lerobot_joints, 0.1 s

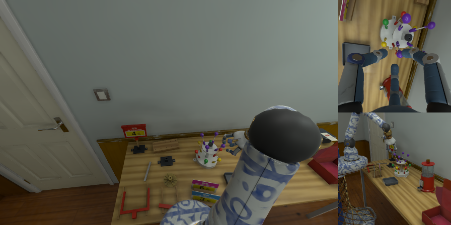R joints 35 15 -15 112 37 54 -51, 421 -242 287, 37 22 -90, 88 -38 27, 33, tips 0 -25 146, 21 13 146, -21 13 146. Torso joints 586. Base. Camera 26 141 845, 80 -9 -59, -12 -99 0
{"j1.pos": 34.7, "j2.pos": 15.4, "j3.pos": -15.3, "j4.pos": 112.5, "j5.pos": 36.9, "j6.pos": 54.2, "j7.pos": -51.4, "grip.pos": 23, "thumb_x.pos": 0.0, "thumb_y.pos": -24.6, "thumb_z.pos": 145.6, "index_x.pos": 21.1, "index_y.pos": 12.6, "index_z.pos": 145.9, "middle_x.pos": -21.4, "middle_y.pos": 12.6, "middle_z.pos": 146.2, "t1.pos": 585.8, "forward.pos": 0.0, "left.pos": 0.0, "turn_left.pos": 0.0}

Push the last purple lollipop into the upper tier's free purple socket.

{"j1.pos": 34.3, "j2.pos": 8.9, "j3.pos": -16.2, "j4.pos": 116.7, "j5.pos": 33.9, "j6.pos": 56.1, "j7.pos": -49.6, "grip.pos": 26, "thumb_x.pos": 0.0, "thumb_y.pos": -26.4, "thumb_z.pos": 146.2, "index_x.pos": 22.3, "index_y.pos": 13.1, "index_z.pos": 146.2, "middle_x.pos": -22.4, "middle_y.pos": 13.0, "middle_z.pos": 146.4, "t1.pos": 585.7, "forward.pos": 0.0, "left.pos": 0.0, "turn_left.pos": 0.0}
